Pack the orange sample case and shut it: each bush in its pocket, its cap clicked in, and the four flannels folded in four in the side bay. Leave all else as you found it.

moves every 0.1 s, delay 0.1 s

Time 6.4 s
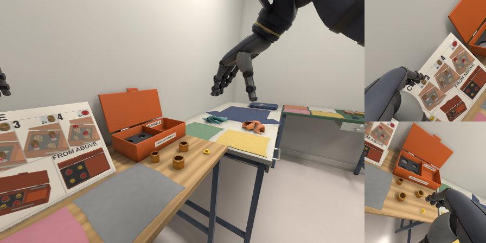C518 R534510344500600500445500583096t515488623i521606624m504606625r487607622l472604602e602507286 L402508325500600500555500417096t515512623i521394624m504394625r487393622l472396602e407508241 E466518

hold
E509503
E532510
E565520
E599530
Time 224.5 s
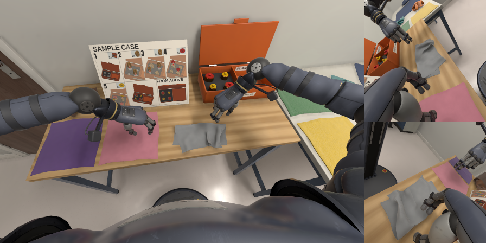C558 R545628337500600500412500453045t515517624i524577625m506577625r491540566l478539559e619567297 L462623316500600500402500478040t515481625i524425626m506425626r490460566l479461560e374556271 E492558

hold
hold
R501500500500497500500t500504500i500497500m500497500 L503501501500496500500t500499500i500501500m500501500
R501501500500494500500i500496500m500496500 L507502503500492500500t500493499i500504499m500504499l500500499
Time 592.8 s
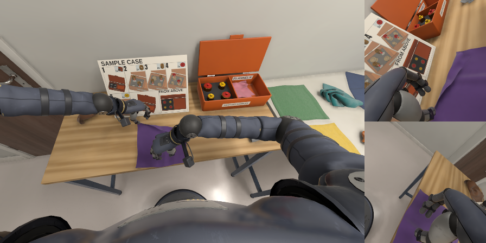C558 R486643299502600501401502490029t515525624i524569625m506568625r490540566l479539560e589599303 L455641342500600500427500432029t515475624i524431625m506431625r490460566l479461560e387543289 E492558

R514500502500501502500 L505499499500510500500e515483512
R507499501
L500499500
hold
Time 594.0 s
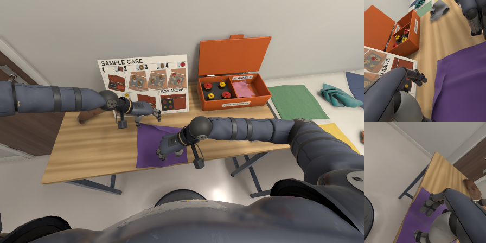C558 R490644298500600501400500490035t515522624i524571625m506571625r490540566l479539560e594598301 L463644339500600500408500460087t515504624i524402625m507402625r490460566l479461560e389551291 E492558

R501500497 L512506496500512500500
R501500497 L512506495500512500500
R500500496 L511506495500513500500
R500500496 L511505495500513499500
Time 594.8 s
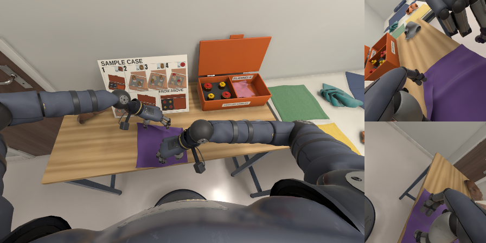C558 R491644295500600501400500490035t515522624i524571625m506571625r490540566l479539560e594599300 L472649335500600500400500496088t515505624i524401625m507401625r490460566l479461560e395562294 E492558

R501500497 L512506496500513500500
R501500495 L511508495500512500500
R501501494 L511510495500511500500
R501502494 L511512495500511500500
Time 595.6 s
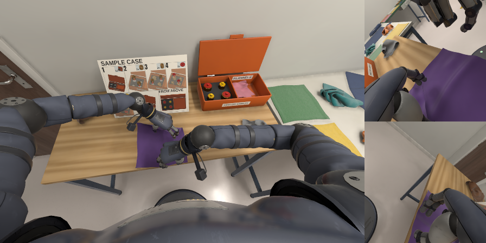C558 R491645290500600501400500490035t515522624i524571625m506571625r490540566l479539560e594601298 L481658331500600500404500528088t515505624i524401625m507401625r490460566l479461560e405572298 E492558

L501502499
L500500500
hold
L500501500
L500506501
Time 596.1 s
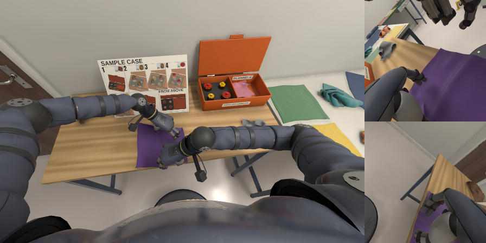C558 R491645290500600501400500490035t515522624i524571625m506571625r490540566l479539560e595601298 L482659331500600500404500529088t515505624i524401625m507401625r490460566l479461560e405573299 E492558

L500511501
L499512504
L499510507501499500500
L499506511501497500500e506501503
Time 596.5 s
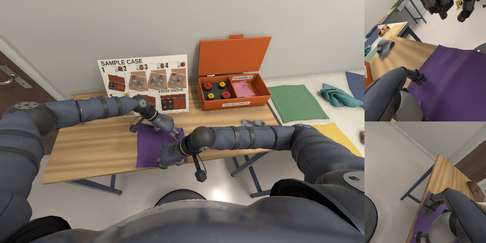C558 R491645290500600501400500490035t515522624i524571625m506571625r490540566l479539560e595601298 L481663333500600500404500529088t515505624i524401625m507401625r490460566l479461560e407576298 E492558

L498503514500495500500
L498500517500493500500
L499500516500493500500
L499499516500493500500
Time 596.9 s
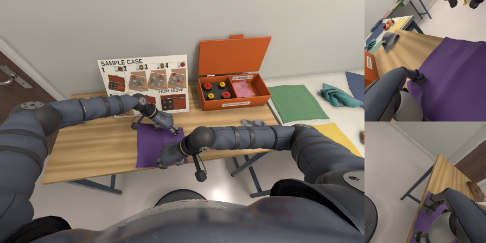C558 R491645290500600501400500490035t515522624i524571625m506571625r490540566l479539560e594601298 L481664339500600500402500520088t515505624i524401625m507401625r490460566l479461560e409576299 E492558

L499500516500493500500
L499500516500493500500
L499500517501492500500
L499500517501492500500
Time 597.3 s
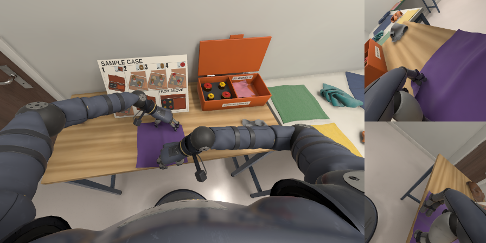C558 R491645290500600501400500490035t515522624i524571625m506571625r490540566l479539560e594601298 L480664346500600500400500510088t515505624i524401625m507401625r490460566l479461560e411577300 E492558

L499500516500492500500
L499499516500492500500
L499499516500491500500
L500500515500491500500e506497504
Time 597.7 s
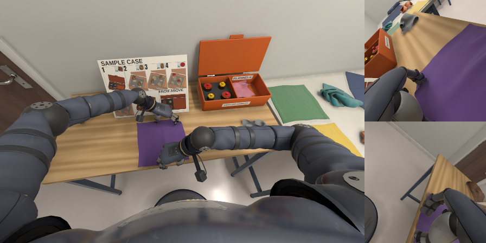C558 R491645290500600501400500490035t515522624i524571625m506571625r490540566l479539560e594601298 L480664353500600500400500497088t515505624i524401625m507401625r490460566l479461560e414578301 E492558

L500500514500492500500
L500500509
hold
L499500500501500501500
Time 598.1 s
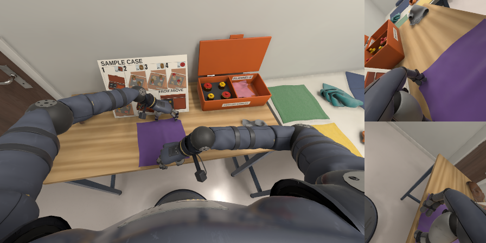C558 R491645290500600501400500490035t515522624i524571625m506571625r490540566l479539560e594601298 L480664357500600499400500490088t515505624i524401625m507401625r490460566l479461560e416578302 E492558

hold
hold
R498503503500499500500 L500497499500499500500t500498500i500502500m500502500
R495505506500498500500 L499494499t500490500i500510500m500510500
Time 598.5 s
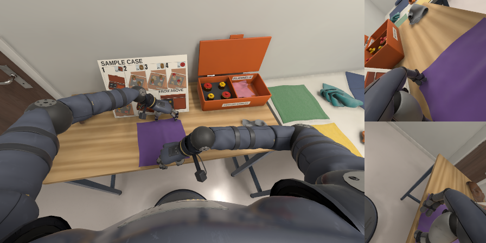C558 R491645290500600501401500490035t515522624i524571625m506571625r490540566l479539560e594601298 L480663357500600500401500490088t515504624i524402625m507402625r490460566l479461560e415577302 E492558

R493506507 L498493499500499500500t500488500i500512500m500512500
R492506507500499500500 L498493499500498500500t500489500i500511500m500512500
R493506507500498500500 L498493498t500489500i500511500m500512500
R493506506500498500500 L497494498500498500500t500489500i500512500m500512500
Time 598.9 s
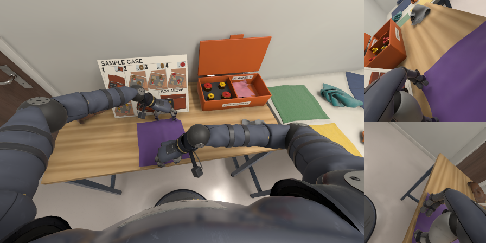C558 R488648293500600500401500487035t515522624i524571625m506571625r490540566l479539560e591601300 L479660356500600501401500487060t515491624i524416626m507416625r490460566l479461560e412574302 E492558

R494507506500498500500 L496496498t500489500i500512500m500512500
R494507507 L495498498500499500500t500490500i500505500m500505500
R494507507500499500500 L494499497500498500500t500498500i500505500m500505500
R494507507500498500500 L493499496t500497500m500502500
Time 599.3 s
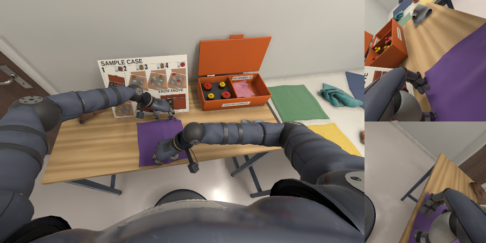C558 R485651296500600500401500485035t515522624i524571625m506571625r490540566l479539560e588602301 L477659355500600500401500485038t515479625i524426626m507426625r490460566l479461560e409573301 E492558

R494508506 L492499497500498500500t501497499i500503499m500503499
R494507506500499500500 L492500497t501485497i499508498m500508498r500499498l500500498
R494507506500498500500 L492500497500498500500t500496499i500502499m500502499r500500499l500501500
R494508507 L493500497t500502501i500498501m500498501r500500501
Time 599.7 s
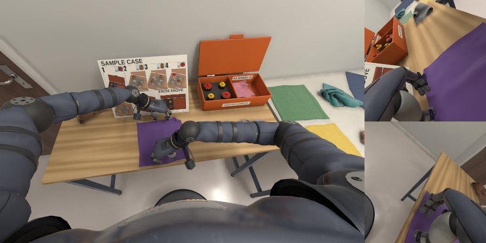C558 R483654299500600500402500482035t515522624i524571625m506571625r490540566l479539560e585602302 L473659354500600500402500482023t516471623i523433624m506433624r490460565l478461559e406572299 E492558

R494508506500498500500 L493500497500499500500r500500501l500500501
R495508505 L493501497500499500500
R496509504 L494502498500499500500t500502500
R497511502 L496504498
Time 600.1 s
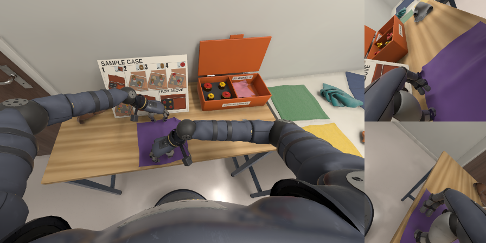C558 R481658301501600500402501481035t515522624i524571625m506571625r490540566l479539560e582603303 L471660353500600501402500481034t515477625i523429626m507428625r490460566l478461560e404572298 E492558

R498511501 L497505499
R499510500 L497506499
R500506500
R500502500
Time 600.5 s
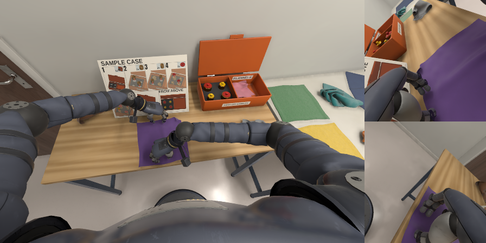C558 R480662301500600500402500481035t515522624i524571625m506571625r490540566l479539560e581604302 L469662353500600500402500481034t515478624i523429626m507428625r490460566l478461560e403574297 E492558

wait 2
R500503500 L500503500
R500507500 L500507500e504502502
R500508500 L500509500
R500507500 L500507501
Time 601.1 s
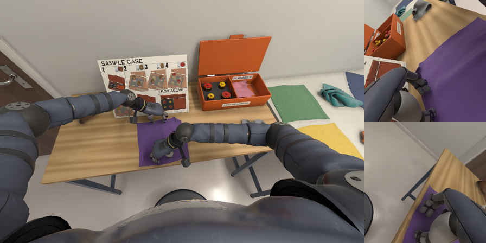C558 R480664302500600500402500481035t515522624i524571625m506571625r490540566l479539560e581605301 L469664353499600500402500481034t515478624i523429626m507428625r490460566l478461560e405574297 E492558

L501504500
R501503500500499500500t500501500
L500503499499500500500
R501503500500500500500
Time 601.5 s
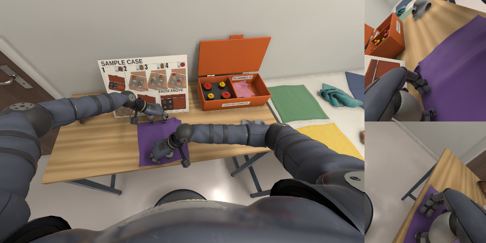C558 R480664302500600500402500480035t515521624i524571625m506571625r490540566l479539560e581605302 L469664353500600501402500481034t515478624i523429625m506429625r490460566l478461560e405575298 E492558

Lt500499500
Ri500500501 L500503499500500500500i501499500
Rt500505500i500497500m500496500 Lt500495500i501504500m500504500
Ri500496500m500495500 Li500505500m500505500
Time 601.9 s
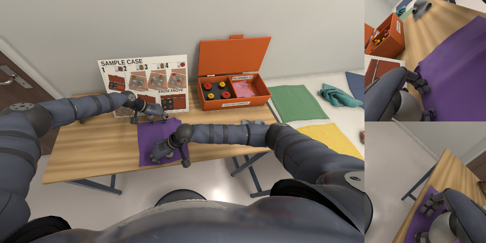C558 R480664302500600501402500480034t515522624i524571626m506571625r490540566l479539560e581605302 L469664353500600500402500480033t515478624i524430625m506429625r490460566l478461560e405575298 E492558

Rt500505500i500494500m500495500 Lt500495500
Rt500505500m500495500 Lt500495500i500505500m500505500
Rt500505500i500495500m500495500 Li500505500m500505500
Rt500505500i500494500m500495500 Lt501495500i500505500m500505500
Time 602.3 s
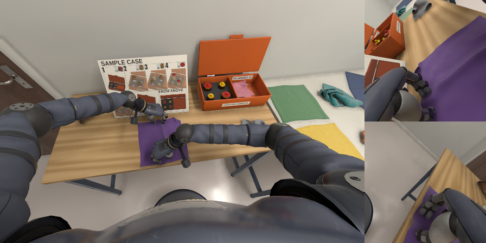C558 R480664302500600501402500480024t515526625i524566626m506564625r490540566l479539560e581605302 L469664353500600500402500480022t514473624i524436626m506436625r490460566l478461560e405575298 E492558

Rt500506500i500494500m500495500 Lt501495500i500506500m500505500
Rt500506500i500494500m500495500 Lt500495500i500506500m500505500
Rt500507500i500494500m500495500 Lt500495500i500506500m500505500
Rt501507500i500494500m500494500 Lt500495500i500506500m500505500
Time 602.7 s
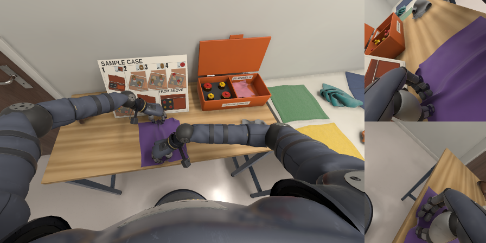C558 R480664302500600501402500480014t514530625i524559626m506558626r490540566l479539560e581605302 L469664353500600500402500480012t515469625i524442626m506442625r490460566l478461560e405575298 E492558

Rt501508499i500493499m500494499 Lt500494500i500506500m500505500
Rt501508499i500493499m500494499 Lt500494500i500507500m500505500
Rt501508499i500494499m500495500 Lt500494500i500507499m500505500
Ri499495499m500495500 Lt500493500i499506499m500505500
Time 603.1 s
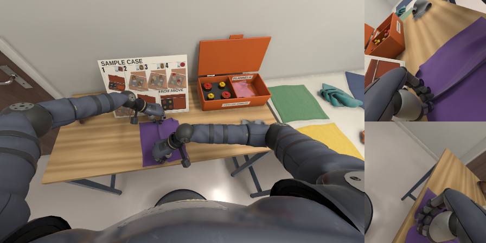C558 R480664302500600501402500480001t514536625i524552625m506552625r490540566l479539560e581605302 L469664353500600500402500480001t515464625i525449626m507448626r490460566l478461560e405575298 E492558

Rt501503499i499495499m500495500 L500504500t500497499m500506499
Rt501511497i498496499m500496498l500500499 Lt501487496i497507498m499505498
Rt503528489i496488495m499489493r500500497l500500498 Lt503470487i495514494m498512493r500500498l501500498
Rt506542478i494482491m498482488l501500497 Lt506456477i493521490m497518488r500500497
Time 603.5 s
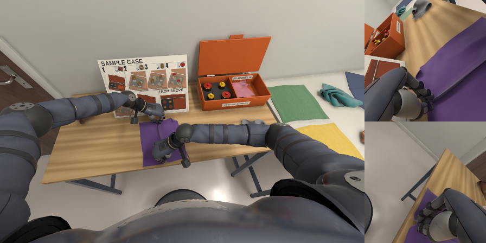C558 R480664302500600501402500480000t515536625i524549625m507550626r490540565l479539559e581605302 L469664353500600500402500480000t514463625i523450625m507451625r490460566l478461559e405575298 E492558

Rt507545474i494480489m497480486r500500497 Lt507454474i493523488m497520487l501499497
Rr500500497l501501497 Lt507455474r500500497
Rm497479486r500500497 Lr500500497l501500498
Ri494481490r500500497l500500498 Li492522488l500500498
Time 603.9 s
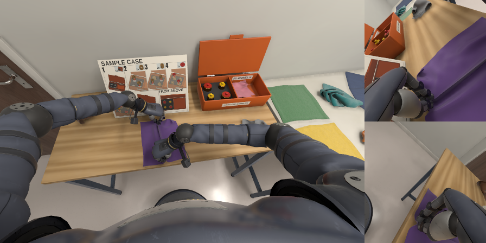C558 R480664302500600501402500480000t514538625i523548625m506551626r490540561l479540556e581605302 L469664353500600500402500480000t516461625i524451625m506453625r490460562l479460556e405575298 E492558

Rr500500497l500500498 Lr500500497l500500498
Rm497478486l500500498 Ll500500498
R501502500r500501497l500501498 L499502499t505456474r500499497l500499498
R500497499t507544474i493481490l500501498 L499496499l500499498
R499490498 L499489499r500499498l500499498
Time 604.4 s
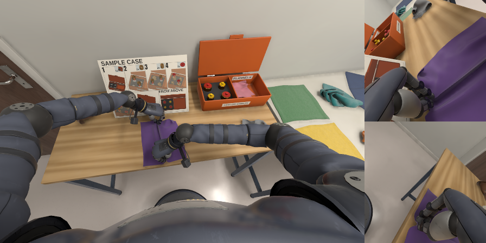C558 R480664302500600501402500480000t514538625i524548625m507551626r490540558l479540553e581605302 L469664353500600500402500480000t517461625i525450626m506453624r490459558l479459553e404575297 E492558

R498481498r499501499l500501499 L498480498
R497475496l500501499 L497475497r499499499l500499499
R495474495t507545474i493482490m497477486r499501499 L495474496r499499499l500499499
R493475494r500502499 L493475495e488479498
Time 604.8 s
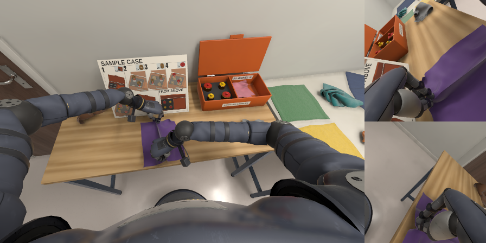C558 R479656301500600501402500480000t514538625i524546624m507551626r490541557l478541551e581603304 L469656352500600500402500480000t517460625i525450626m506454624r490458557l478458551e400568296 E492558

R490476494500501500500 L492476495500501500500r500499499
R489477493 L491477495
R489477493499501500500 L491477494
R489477493500501500500 L490477493500501500500
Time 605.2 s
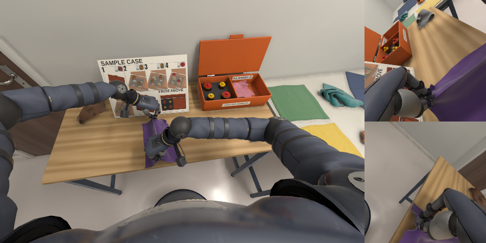C558 R475645298500600500402500481000t514539625i523546624m506551626r490543556l478541551e577601306 L465645349500600500402500481000t517460625i525450626m506454624r490457556l478458551e394560294 E492558

R487478492500501500500 L489478493
R485480492e482495509 L487479493499501500500
R482482491500501500500 L484482492499501500500
R480485490 L482485492500501500500
